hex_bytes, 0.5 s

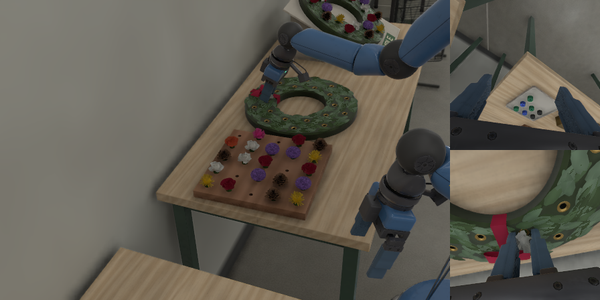R 71 831 1435, -31 94 16, -46 0 -89, 20. L 209 731 681, -30 95 -2, 8 0 -100, 94. Base. Camera 1618, -4 58 81, 100 7 0

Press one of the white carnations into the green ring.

7E3808798800800800829800800800800800800000800800800
